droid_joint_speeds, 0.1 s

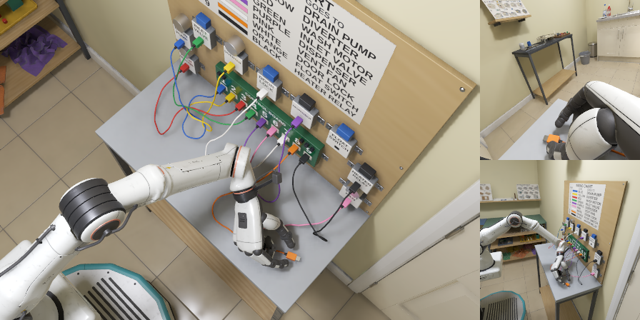R joints 10 52 80 153 -92 39, 639 -341 37, 27 -66 -70, -93 -36 -2, 16, tips 22 40 177, 24 92 178, 7 62 106, -14 57 94, -30 55 85. Torso joints 493. Base. Camera 362 -459 1368, 27 27 -92, 69 -72 -1

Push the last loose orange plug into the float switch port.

[-0.01, 0.08, -0.04, -0.01, 0.02, 0.02, 0.89, 0.000, 0.000, 0.000, 0.011, -0.001, 0.000, 0.000, 0.000, 0.000, 0.000, 0.000, 0.000, 0.000, 0.000, 0.000, 0.000, 0.000, 0.000, 0.00]
